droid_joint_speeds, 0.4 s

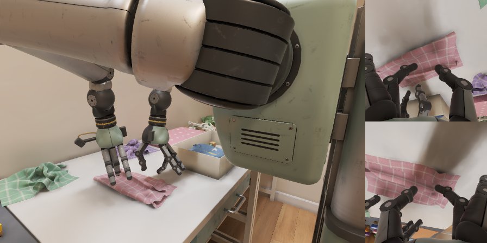R joints 112 19 -119 120 -54 6 -14, 417 -28 58, 0 14 -99, -93 -37 -5, 36, tips 0 -27 145, 23 103 129, 0 26 147, -23 100 131. L joints 102 25 -109 103 -65 12 -41, 501 55 62, -5 -17 -98, 88 -48 4, 36, tips 0 28 145, 23 -102 129, 0 -26 147, -23 -103 129. Torso joints 649. Base. Camera -17 461 352, 54 -82 -19, -83 -55 5

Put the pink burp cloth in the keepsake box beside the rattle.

[-0.06, 0.05, 0.03, -0.11, 0.00, 0.03, 0.19, 0.72, 0.000, 0.000, 0.000, 0.000, 0.000, 0.000, 0.000, 0.000, 0.000, 0.000, 0.000, 0.000, -0.06, 0.14, 0.08, 0.18, -0.01, -0.11, 0.47, 0.71, 0.000, 0.000, 0.000, 0.000, 0.000, 0.000, 0.000, 0.000, 0.000, 0.000, 0.000, 0.000, 0.000, 0.000, 0.000, 0.000]
